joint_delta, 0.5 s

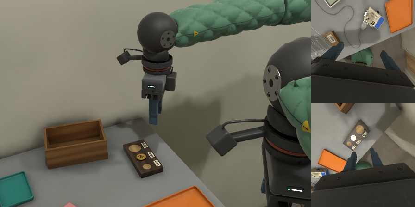R joints 98 37 -97 79 -84 88 -138, 936 -234 129, 2 0 -100, 0 -100 0, 40. L joints 102 43 -87 111 102 -97 68, 707 142 235, 0 0 -100, 0 -100 0, 110. Torso joints 500. Camera 803 497 619, 15 -84 -53, -98 -18 1

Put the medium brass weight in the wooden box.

R465456493460474463505500 L500501500501500500501500
